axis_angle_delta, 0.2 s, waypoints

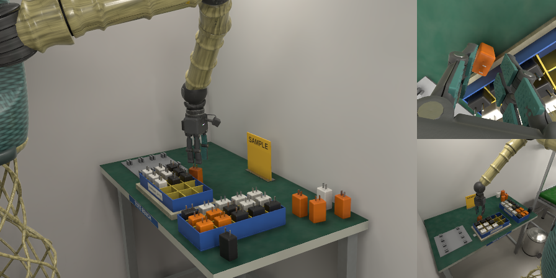R 692 -228 111, -1 0 -100, -96 -27 0, 36. Base. Camera -500 -1354 674, 71 64 -29, 66 -75 -5

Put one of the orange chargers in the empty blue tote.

position: 0.0 0.0 -0.3; rotation: 0.03 0.01 -1.00 1.0
base: 0.0 0.0 0.0
